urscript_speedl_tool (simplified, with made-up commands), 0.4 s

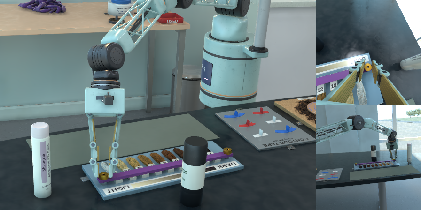R -122 775 1328, 3 88 -47, -100 0 -7, 27. Camera 839, 2 39 92, 100 -5 0

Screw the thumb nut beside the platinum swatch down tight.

speedl(in_tool([0.001, 0.002, -0.001, -0.40, 0.01, 0.73]), a=5)
rq_move(231)
